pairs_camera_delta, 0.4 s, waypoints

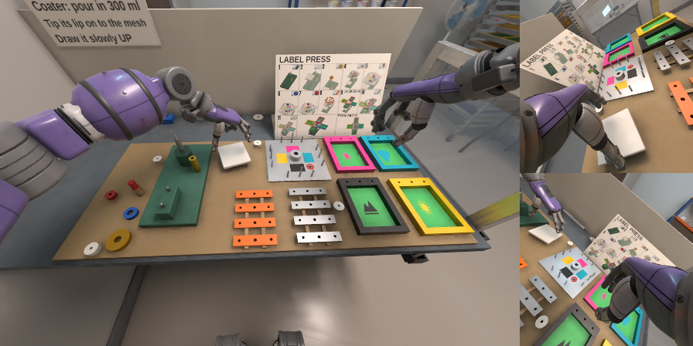R 285 -88 384, 0 65 76, -30 -72 62, 38, tips 15 20 124, 24 73 125, 6 73 125, -10 40 66. L -91 -96 557, 0 65 76, -88 35 -30, 96, tips 15 12 123, 23 -106 124, 6 -106 125, -10 -40 66. Base. Head -3 50. Camera 464, 0 -65 -76

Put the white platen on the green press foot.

R: position x=+0 y=+0 z=+0 rotation rx=+0.1 ry=+0.0 rz=+0.1 grip=+1 thumb thumb_x=+0 thumb_y=+0 thumb_z=+0 index index_x=+0 index_y=+0 index_z=+0 middle middle_x=+0 middle_y=+1 middle_z=+1 ring ring_x=+0 ring_y=+0 ring_z=+1 | L: position x=-2 y=+7 z=+28 rotation rx=+0.4 ry=+5.2 rz=+5.9 thumb thumb_x=+0 thumb_y=+0 thumb_z=+0 index index_x=+0 index_y=+0 index_z=+0 ring ring_x=+0 ring_y=+0 ring_z=+0 | base forward=+0 left=+0 turn_left=+0.0
